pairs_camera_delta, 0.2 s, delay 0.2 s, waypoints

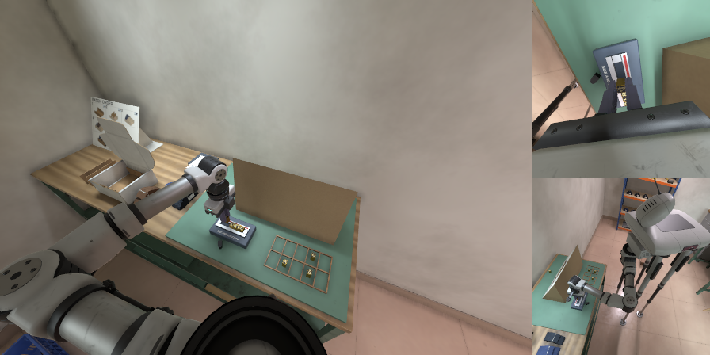R -151 143 662, 0 74 68, 40 -62 68, 15. Base. Head -9 43. Camera 1478, 0 -73 -68

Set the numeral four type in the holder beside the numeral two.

position x=+1 y=+1 z=+1 grip=-6 | base forward=+0 left=+0 turn_left=+0.0
